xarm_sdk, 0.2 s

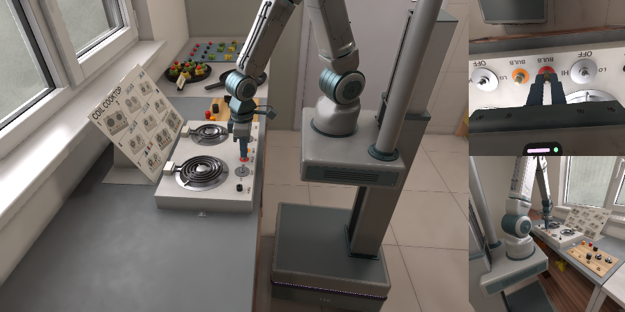R 351 211 85, -1 0 -100, -6 100 0, 11. Base. Camera 214 990 668, 17 -78 -60, -98 -18 -4
arm.set_servo_cartesian([350.7, 210.9, 84.8, 180.0, -0.4, -176.5])
arm.set_gripper_position(85)
base.move(0.0, 0.0, 0.0)

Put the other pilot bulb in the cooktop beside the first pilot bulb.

arm.set_servo_cartesian([351.0, 210.1, 78.1, 180.1, -0.6, -176.5])
arm.set_gripper_position(70)
